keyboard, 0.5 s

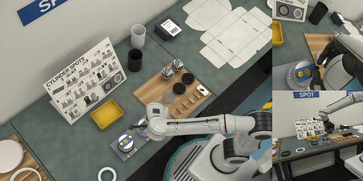R 135 1476 564, 1 100 -1, 8 0 100, 7, tips 24 46 155, 25 87 157, 9 61 105, -14 57 94, -31 55 84. Base. Camera 1566, 4 89 45, 100 -4 0

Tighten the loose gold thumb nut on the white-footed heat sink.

> a1 w2 q43 x1
